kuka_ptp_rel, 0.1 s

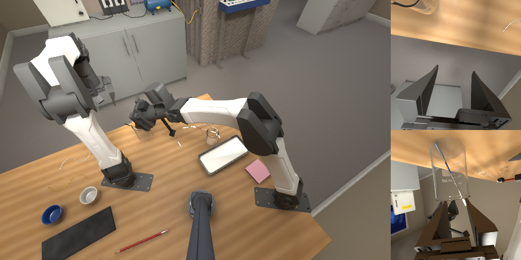R joints 66 38 78 1 70 -15, 269 287 926, 3 90 -44, -100 0 -8, 40. L joints -30 15 85 79 91 3, 320 450 952, 1 2 -100, -55 84 1, 75. Camera -90 9 1453, 55 7 -83, 12 -99 0

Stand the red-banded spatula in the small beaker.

R: PTP_REL {A1 -0.24, A2 -1.00, A3 1.12, A4 0.22, A5 -0.17, A6 -0.11}
